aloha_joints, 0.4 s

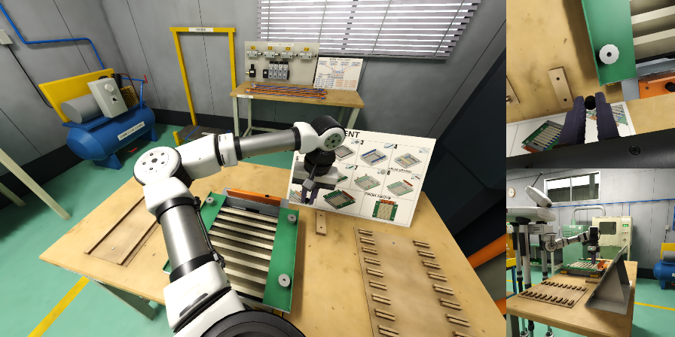R joints -37 101 77 116 75 96 113, 628 -167 128, 0 0 -100, 26 97 0, 14. Torso joints 547. Base. Head 0 39. Camera 255 0 550, 78 0 -63, 0 -100 0
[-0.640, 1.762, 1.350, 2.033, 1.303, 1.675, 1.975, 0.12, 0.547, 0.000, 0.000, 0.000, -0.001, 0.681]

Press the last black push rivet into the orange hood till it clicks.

[-0.876, 1.725, 1.344, 1.961, 1.343, 1.717, 2.283, 0.00, 0.547, 0.000, 0.000, 0.000, -0.001, 0.681]
